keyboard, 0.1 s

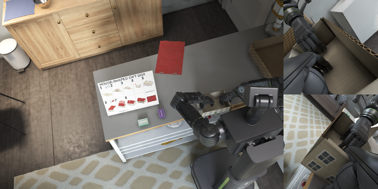R 443 1759 911, -1 100 2, -99 -1 -13, 40, tips 13 13 104, 17 65 105, 3 66 105, -11 67 102, -24 67 92. L 301 1762 893, -1 100 1, -97 0 -24, 60, tips 12 -3 104, 17 -75 105, 3 -77 106, -11 -75 102, -23 -78 91. Base. Camera 2518, -10 86 50, 99 12 0

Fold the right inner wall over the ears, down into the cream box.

R> f2 L> x15
